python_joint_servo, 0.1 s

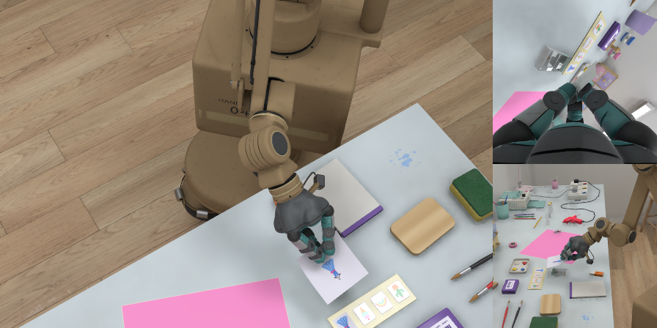R joints -5 36 163 44 56 -59, 551 166 89, 51 62 -60, 39 46 80, 4, tips 0 -10 119, 11 7 121, -11 7 121. Torso joints 9. Camera 1127 117 1360, -49 -8 -87, -21 98 3
arm.servo_j([-0.079, 0.621, 2.839, 0.761, 0.981, -1.036])
arm.gripper.move(0.004)
arm.move_thumb(0.000, -0.010, 0.119)
arm.move_index(0.011, 0.007, 0.121)
arm.move_middle(-0.011, 0.007, 0.121)
torso.move(0.009)

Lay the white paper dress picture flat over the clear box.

arm.servo_j([-0.087, 0.655, 2.864, 0.727, 0.987, -1.017])
arm.gripper.move(0.000)
arm.move_thumb(0.000, -0.009, 0.119)
arm.move_index(0.011, 0.006, 0.120)
arm.move_middle(-0.010, 0.006, 0.120)
